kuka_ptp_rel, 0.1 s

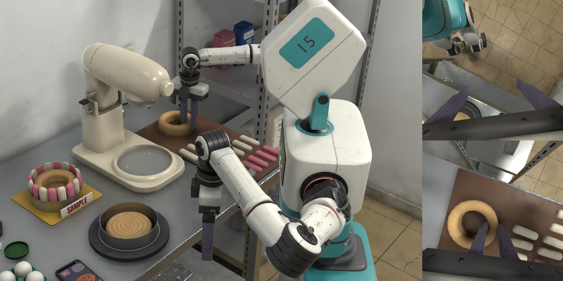R joints 118 75 -121 87 -83 87 -55, 438 -504 41, 0 0 -100, -91 42 0, 26. L joints 139 64 -107 122 -58 102 -122, 325 275 202, 0 0 -100, 0 100 0, 128. Torso joints 350. Camera 288 1427 1204, 3 -84 -54, -100 -6 3

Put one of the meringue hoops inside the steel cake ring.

R: PTP_REL {A1 0.75, A2 -0.07, A3 0.67, A4 -0.17, A5 0.13, A6 1.41, A7 -0.03}
R: GRIP(25.1)
